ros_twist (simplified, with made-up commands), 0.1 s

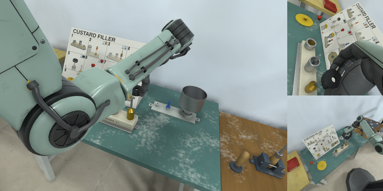R 553 -29 198, 0 0 -100, 52 85 0, 46, tips 19 23 148, 31 88 150, 8 88 150, -14 51 68. Camera 56 -210 545, 78 23 -58, 36 -93 11

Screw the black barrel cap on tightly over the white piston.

twist: {linear: {x: -0.025, y: 0.211, z: -0.010}, angular: {x: 0.00, y: 0.00, z: 0.57}}
gripper: {position: 0.031}
thumb: {thumb_x: 0.000, thumb_y: 0.000, thumb_z: 0.000}
index: {index_x: 0.000, index_y: 0.000, index_z: 0.000}
middle: {middle_x: 0.000, middle_y: 0.000, middle_z: 0.000}
ring: {ring_x: 0.000, ring_y: 0.000, ring_z: 0.000}
